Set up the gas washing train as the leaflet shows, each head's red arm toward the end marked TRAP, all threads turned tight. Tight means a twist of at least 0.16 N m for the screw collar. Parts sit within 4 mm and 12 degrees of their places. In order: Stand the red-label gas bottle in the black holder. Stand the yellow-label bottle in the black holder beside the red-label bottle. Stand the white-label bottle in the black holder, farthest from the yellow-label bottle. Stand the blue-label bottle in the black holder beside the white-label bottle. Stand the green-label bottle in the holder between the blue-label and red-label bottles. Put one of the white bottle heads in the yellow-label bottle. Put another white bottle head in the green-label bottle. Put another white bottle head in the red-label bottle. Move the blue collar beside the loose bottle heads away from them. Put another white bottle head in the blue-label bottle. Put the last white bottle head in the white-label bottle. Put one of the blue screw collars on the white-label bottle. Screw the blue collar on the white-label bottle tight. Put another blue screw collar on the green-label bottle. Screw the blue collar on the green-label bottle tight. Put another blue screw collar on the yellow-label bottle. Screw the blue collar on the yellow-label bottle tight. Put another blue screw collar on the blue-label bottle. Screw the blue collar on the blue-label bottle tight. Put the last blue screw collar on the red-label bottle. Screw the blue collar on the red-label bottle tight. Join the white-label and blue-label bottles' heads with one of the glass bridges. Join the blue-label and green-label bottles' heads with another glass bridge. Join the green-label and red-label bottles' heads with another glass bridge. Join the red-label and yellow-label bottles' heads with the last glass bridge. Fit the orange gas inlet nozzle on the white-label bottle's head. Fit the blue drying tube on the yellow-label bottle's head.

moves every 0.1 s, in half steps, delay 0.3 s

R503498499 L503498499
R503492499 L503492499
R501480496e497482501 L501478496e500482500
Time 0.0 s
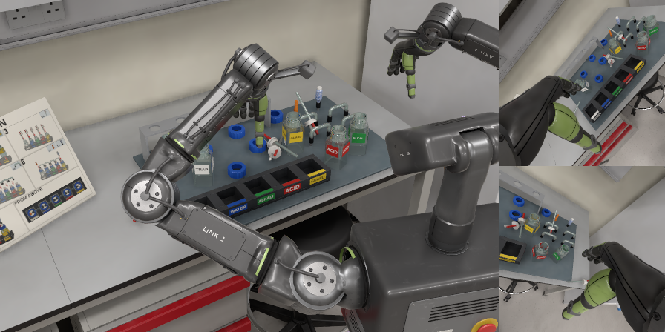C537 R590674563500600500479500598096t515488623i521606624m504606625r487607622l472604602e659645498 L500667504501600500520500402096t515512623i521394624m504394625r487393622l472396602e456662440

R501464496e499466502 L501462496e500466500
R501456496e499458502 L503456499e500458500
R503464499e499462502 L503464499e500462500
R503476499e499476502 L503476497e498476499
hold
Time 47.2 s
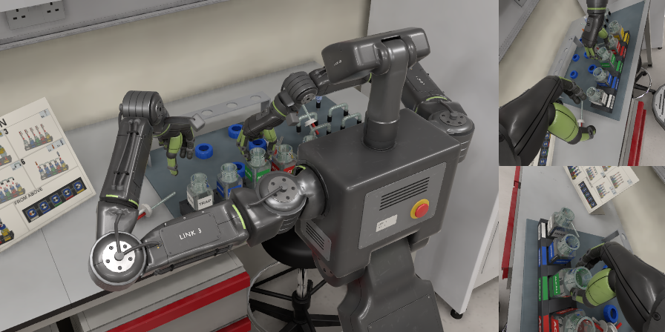C537 R502724554499600501400499505034t515522624i524570625m506571625r490543556l478542551e595676590 L459690505500600500472500404051t515486624i523421626m507420626r490460566l479461559e443679418

R503498499
R503498499
Rt502522494i499488497m500489496
Rt501508499i499496499m500496499
Rt500499500i500501500m500501500
Rt500497500i500503500m500503500
Rt500496500i500505500m500505500
Rt500491500i500511500m500511500r500498504l500498504
Rt500493500i500508500m500508500l500499503
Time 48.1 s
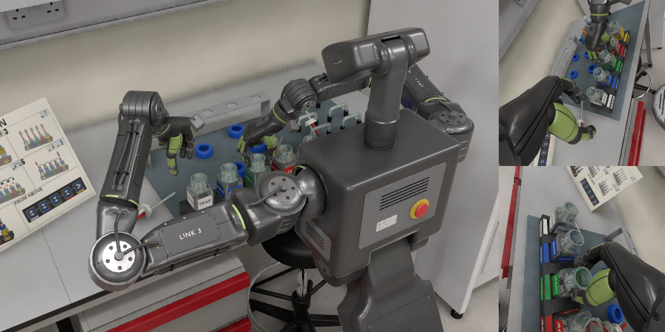C537 R502728554499600501400499505036t515520625i524571626m506571625r490543556l478542551e595679590 L459690505500600500472500404051t515486624i523421626m507420626r490460566l479461559e443679418

Rt500497500m500504500r500498507l501498506
Rr500500504l501500503
Rt501501500r500500504l500500503
R503492499l500500502
R504462500r500500502
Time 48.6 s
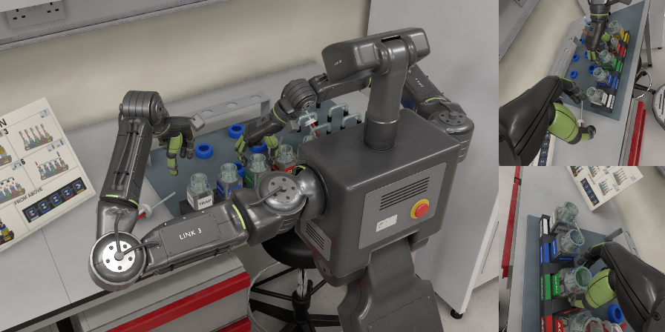C537 R502728554499600501400499505055t514512624i524581626m506582625r490541560l478540554e595679590 L459690505500600500472500404051t515486624i523421626m507420626r490460566l479461559e443679418

R512432503e509460500
R548432519498508499500r500499501l500500501e545460502
R589450537496516498500r500499501e588474504
R614474548495520496500e618488500
R623490552495520496500l501499501e625502490
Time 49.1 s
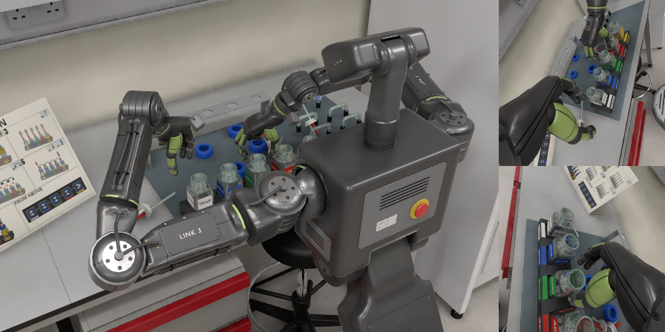C537 R503720555499600501400499505054t515513624i524581626m506581625r490541565l478540558e596674590 L459690505500600500472500404051t515486624i523421626m507420626r490460566l479461559e443679418

R623500552494522493500e627508480
R621500553494522493500e630508468
R621502553494522493500e625512455
R623498552496522494500e622514442
R625498553497522492500e612512434
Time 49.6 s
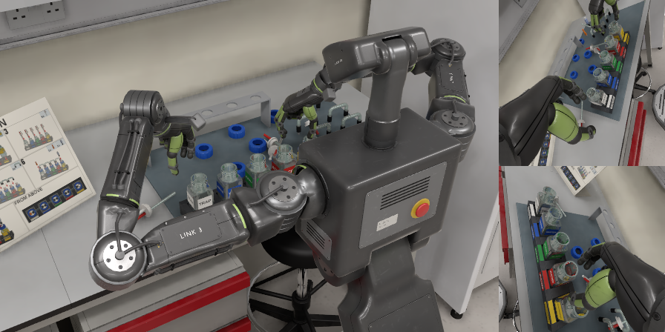C537 R531713568502600497403503523054t515513624i524581626m506581625r490540566l479539560e627672588 L460689505500600500472500404051t515486624i523421626m507420626r490460566l479461559e443679418

R623498554497520492500
R621500553497520492500
R621500553497522492500
R621500553497522492500
R621498553497522492500
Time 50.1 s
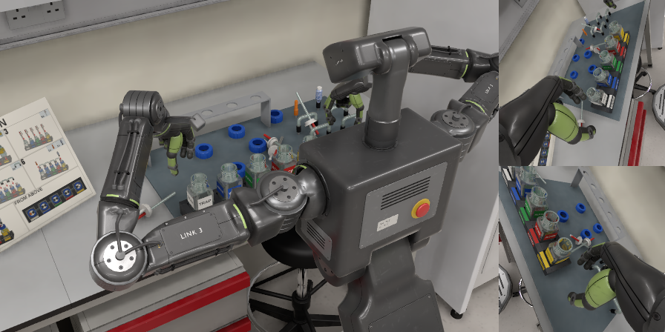C537 R565713582507600492410509542054t515513624i524581626m506581625r490540566l479539560e659675572 L459689505500600500472500404051t515486624i523421626m507420626r490460566l479461559e443679418

R619498553497520492500
R621500553499520493500
R620500555499522493500
R617508552498522490500e520508465
R606534547500518491500e515508472
